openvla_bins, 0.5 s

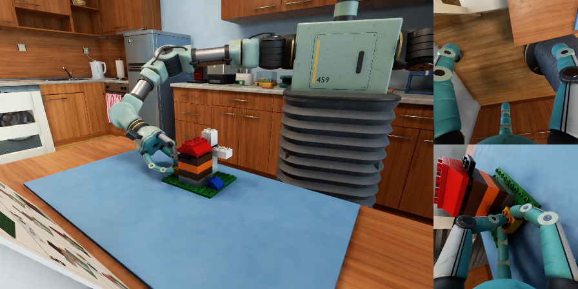R -112 59 663, 72 62 -29, -42 74 53, 17, tips 0 -7 140, 20 4 145, -21 5 145. L 525 -48 288, 0 95 31, -94 -11 32, 142, tips 0 82 147, 71 -41 147, -71 -41 147. Base. Camera 1050, 0 -95 -31

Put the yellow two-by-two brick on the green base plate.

128 131 129 128 128 128 4 128 128 128 128 129 128 128 128 128 128 128 128 128 128 128 255 128 128 128 128 128 128 128 128 128 128 128 128
